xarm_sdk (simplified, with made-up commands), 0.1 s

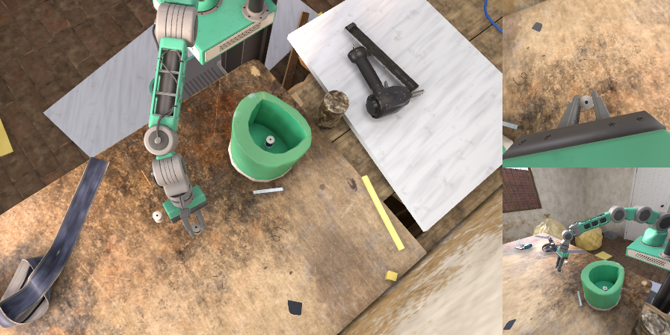R 509 614 83, 6 47 -88, 99 -12 0, 27. Camera 605 836 1323, -26 -21 -94, -79 61 8
arm.set_servo_cartesian([509.4, 613.7, 83.1, -180.0, -28.2, 82.8])
arm.set_gripper_position(208)

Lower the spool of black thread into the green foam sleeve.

arm.set_servo_cartesian([473.7, 607.1, 123.9, -180.0, -27.3, 84.4])
arm.set_gripper_position(171)
